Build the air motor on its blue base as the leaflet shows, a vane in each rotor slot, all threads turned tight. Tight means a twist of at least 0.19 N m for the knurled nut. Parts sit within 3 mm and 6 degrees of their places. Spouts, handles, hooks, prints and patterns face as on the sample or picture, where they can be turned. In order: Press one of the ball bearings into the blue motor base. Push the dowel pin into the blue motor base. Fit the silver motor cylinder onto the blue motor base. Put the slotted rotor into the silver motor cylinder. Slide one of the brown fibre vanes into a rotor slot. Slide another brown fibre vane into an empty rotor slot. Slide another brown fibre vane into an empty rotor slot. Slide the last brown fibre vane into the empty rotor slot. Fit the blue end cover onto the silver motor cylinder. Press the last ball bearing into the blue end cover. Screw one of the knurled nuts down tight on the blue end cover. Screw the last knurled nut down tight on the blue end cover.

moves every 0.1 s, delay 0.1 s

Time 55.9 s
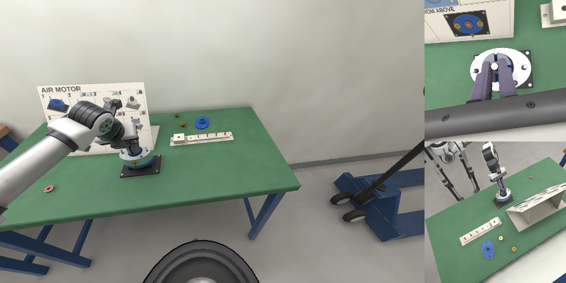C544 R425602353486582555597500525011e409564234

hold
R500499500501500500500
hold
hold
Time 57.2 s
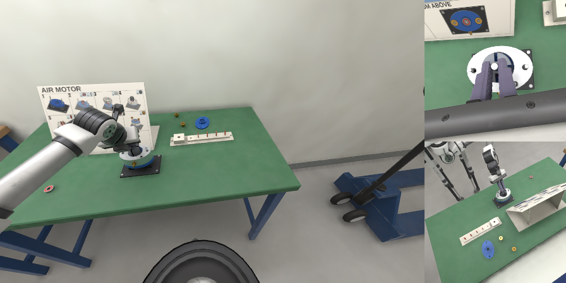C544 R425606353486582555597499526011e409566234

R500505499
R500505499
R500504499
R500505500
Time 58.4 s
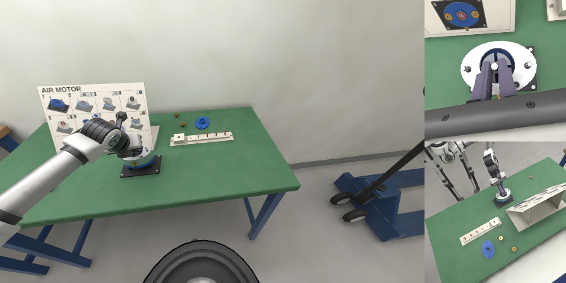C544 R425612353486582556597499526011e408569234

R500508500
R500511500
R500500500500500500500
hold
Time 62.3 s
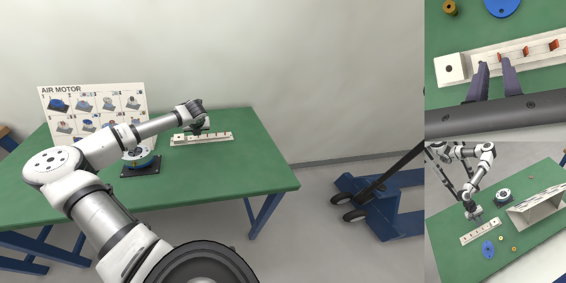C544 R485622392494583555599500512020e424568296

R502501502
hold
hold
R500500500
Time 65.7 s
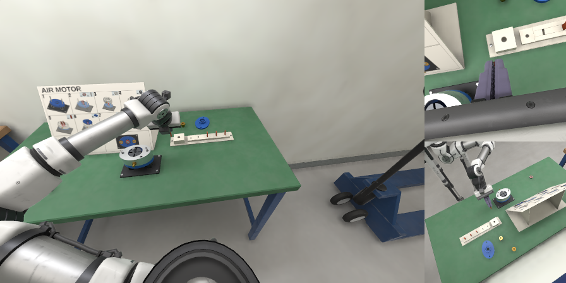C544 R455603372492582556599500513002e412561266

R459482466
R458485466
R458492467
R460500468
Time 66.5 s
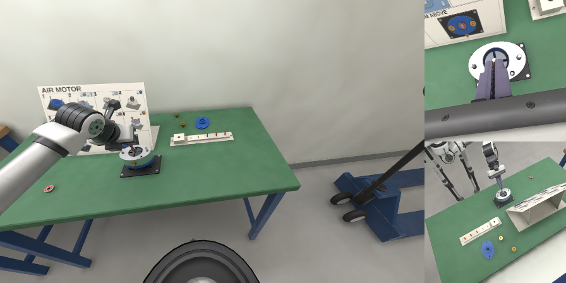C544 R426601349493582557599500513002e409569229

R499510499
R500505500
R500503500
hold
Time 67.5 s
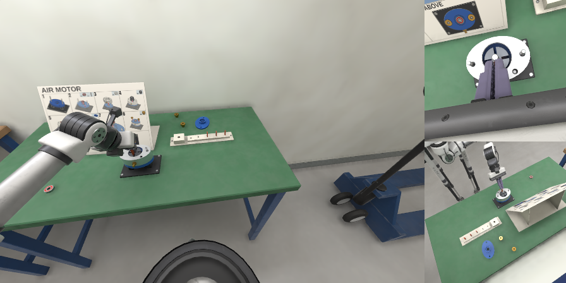C544 R426605349493582556599500512002e409571229

R500506500
R500506500
R500506500
R500506499
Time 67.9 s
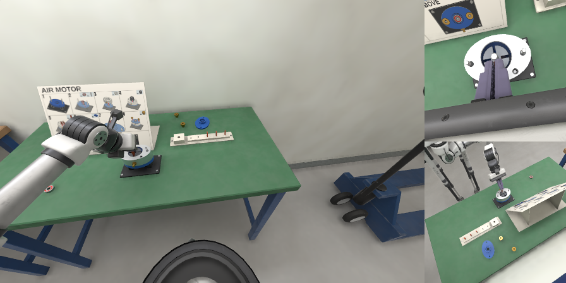C544 R426607349493582557599500512002e409572228

R500506499
R500506500
R500506500
R500506500
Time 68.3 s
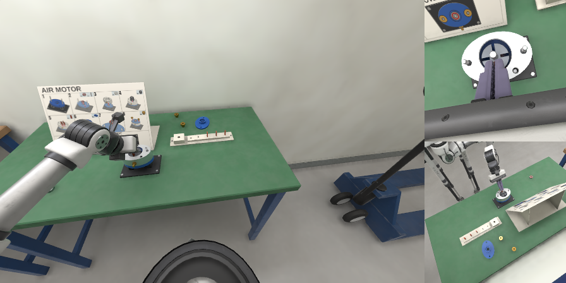C544 R426610349493582557599500512002e409574228

R500506500
R500506500
R500506500
R500505500
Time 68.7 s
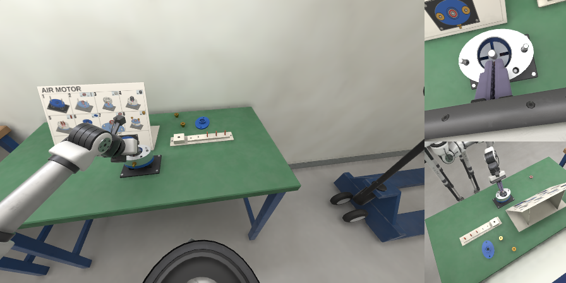C544 R426612348493582557599500512002e409575228

hold
hold
hold
R500500500500500500513
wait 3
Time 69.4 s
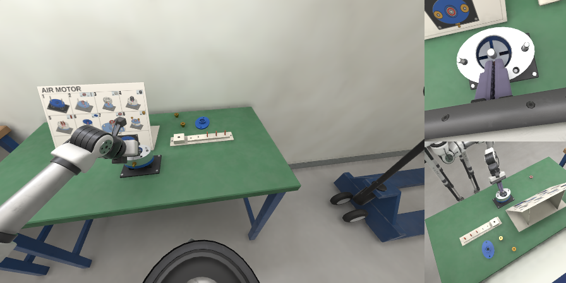C544 R426613349493582557599500512002e409575228

hold
hold
hold
hold
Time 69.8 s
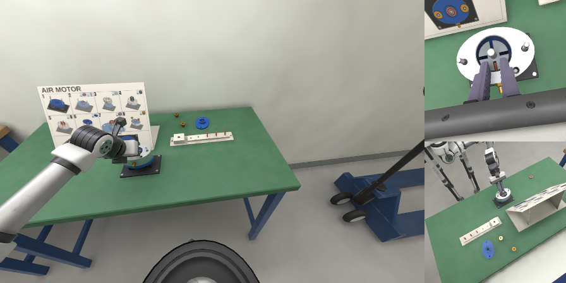C544 R426613349493582557599500512015e409575228

R500490500
R503480502500500500504
R517476511
R532480521
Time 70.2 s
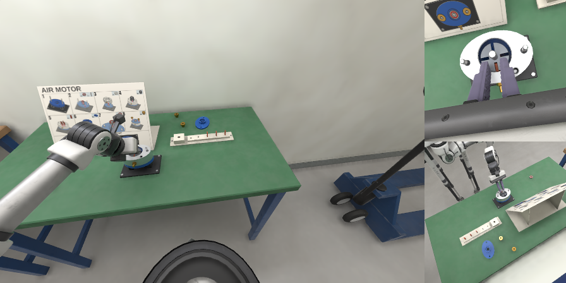C544 R427608349493582557599500512015e409571231

R543489528
R547497530
R548502530
R547505530
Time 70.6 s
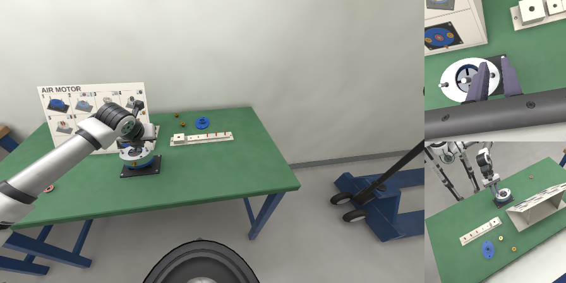C544 R442604359493582556599500512019e408566244

R547507530
R547509530
R546511530500499500500
R546511529
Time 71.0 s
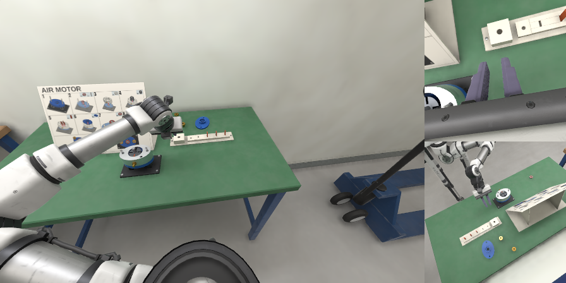C544 R462607371493582556599500512019e412563266

R546513529
R545515529
R542517528
R538518526
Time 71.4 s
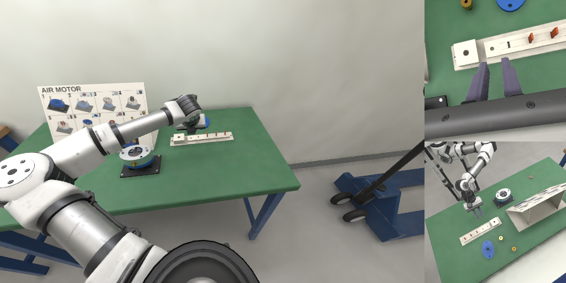C544 R484614385492583556599501513019e423564293

R530518521
R522516515
R513512509
R507508505
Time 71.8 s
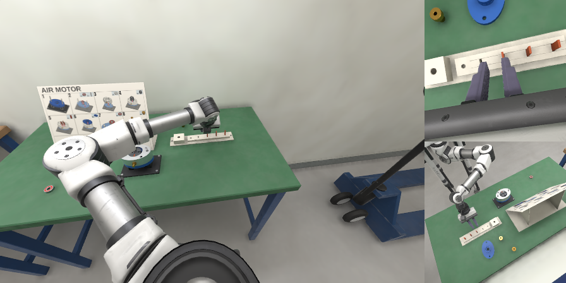C544 R495620392492583556599501513019e429567302

R504504503
R502502502
hold
hold
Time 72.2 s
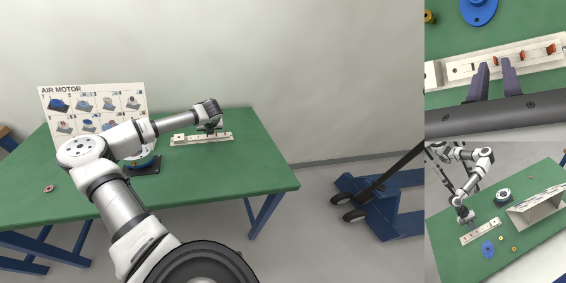C544 R497623394492582556599500513019e431568304

hold
R499506503
R498511506
R498511507
R499508505
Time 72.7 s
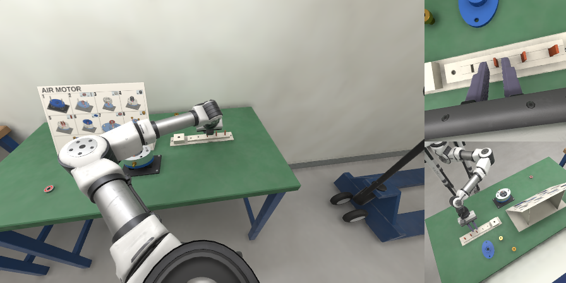C544 R496625396492583556599500513019e432570305

R500505503
hold
hold
R500500500
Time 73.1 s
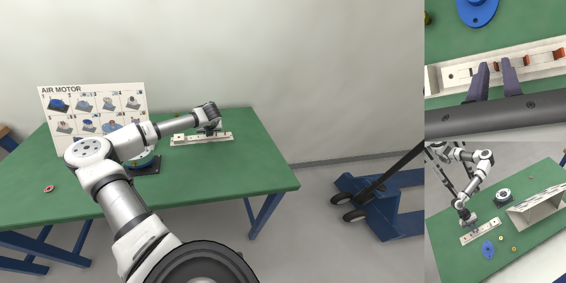C544 R496627397492582556599500513019e432571306

hold
hold
R500500500500500499481
hold
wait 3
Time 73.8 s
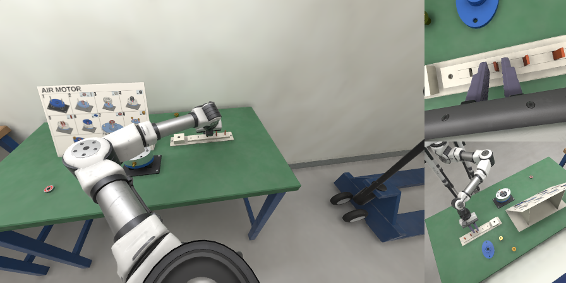C544 R496627397493583556599499513007e432571305

hold
hold
hold
R499496500
R498489499
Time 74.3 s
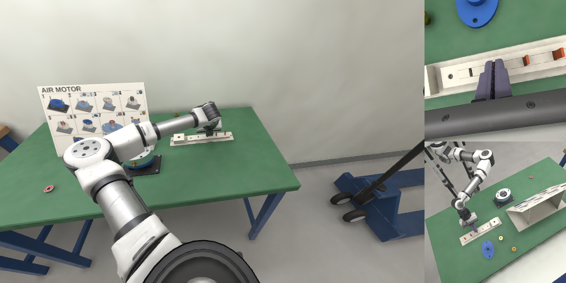C544 R496627397493583556599499513002e432571305

R493482496500496500500
R484480491500490501500e497483493
R477480486500485500500
R474481484500482500500
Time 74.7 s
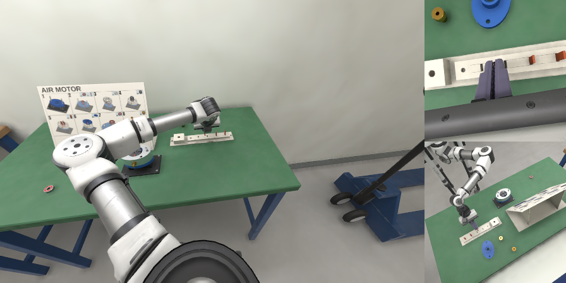C544 R490619394486582555597500525002e430565302

R473482484500481500500
R472483483500480500500
R472483483500480500500
R472484482499480501500
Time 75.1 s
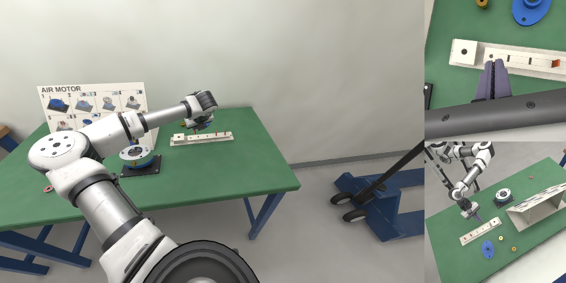C544 R478611387471582549586499552002e428559298

R472485482499480501500
R472485482500480500500
R471486482500480500500
R472486481500480500500
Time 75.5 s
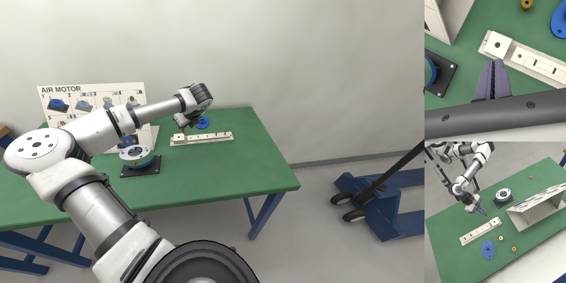C544 R466605379458582538567500574002e426555293

R472487481500480500500
R472487481500481500500
R471488481499481501500
R471489480499480500500
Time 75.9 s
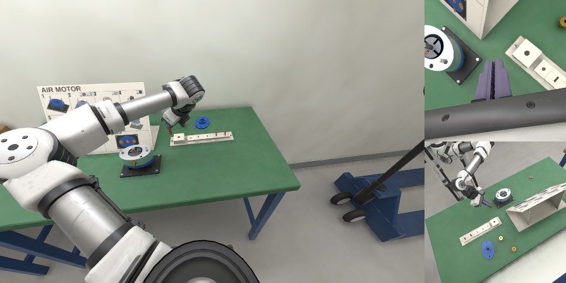C544 R454599371449582525543500590002e425551289

R471490480500480500500
R471490479500480500500
R472492479500480500500
R472494480500481500500
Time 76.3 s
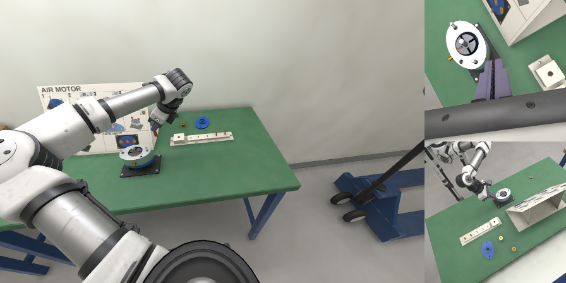C544 R442595362444582509515500599002e423549284

R472499480499481501500
R473503480499482501500e498491488
R477510483500486500500e499489488
R484517488500492500500e496497489
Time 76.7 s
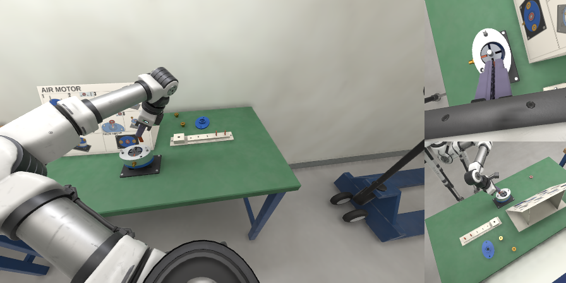C544 R431597355443582494490501600002e421546278

R491520494
R496516499500500500500
R500510500
R501505500
